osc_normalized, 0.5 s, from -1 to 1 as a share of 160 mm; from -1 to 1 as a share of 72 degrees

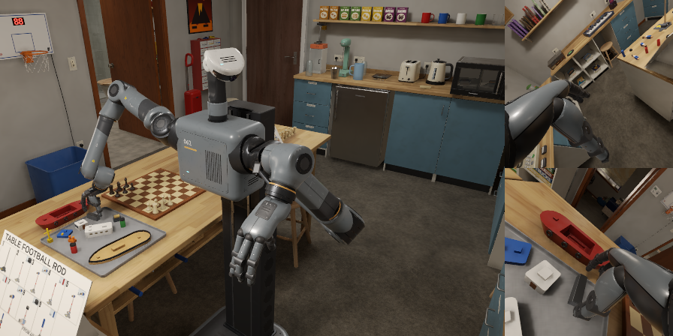R 225 -614 42, 0 -1 -100, 8 -100 1, 48, tips 16 3 124, 27 89 125, 6 44 75, -13 40 67. L 418 440 404, 0 0 -100, -100 0 0, 96, tips 17 13 122, 29 -106 123, 6 -107 125, -18 -107 121. Base. Camera 939 837 914, -72 -56 -42, -62 79 0

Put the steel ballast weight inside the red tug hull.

[0.002, -0.003, -0.077, 0.000, 0.000, 0.000, 0.20, 0.002, 0.030, 0.000, -0.008, -0.059, 0.000, 0.000, 0.000, 0.000, 0.000, 0.000, 0.000, 0.000, 0.000, 0.000, 0.000, 0.000, 0.000, -1.00, 0.000, 0.000, 0.000, 0.000, 0.000, 0.000, 0.000, 0.000, 0.000, 0.000, 0.000, 0.000, 0.000, 0.000, 0.000]
